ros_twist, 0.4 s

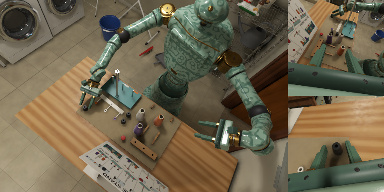R 781 -173 49, 74 34 -57, 42 -91 1, 46. L 532 355 338, 28 -77 -57, -94 -34 0, 50. Base. Camera 919 269 994, -42 -24 -88, -71 69 15

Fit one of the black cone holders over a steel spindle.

right_twist: {linear: {x: 0.019, y: 0.009, z: -0.044}, angular: {x: 0.00, y: 0.00, z: -0.01}}
right_gripper: {position: 0.046}
left_twist: {linear: {x: 0.000, y: 0.000, z: 0.000}, angular: {x: 0.00, y: 0.00, z: 0.00}}
left_gripper: {position: 0.050}
cmd_vel: {linear: {x: 0.000, y: 0.000}, angular: {z: 0.000}}
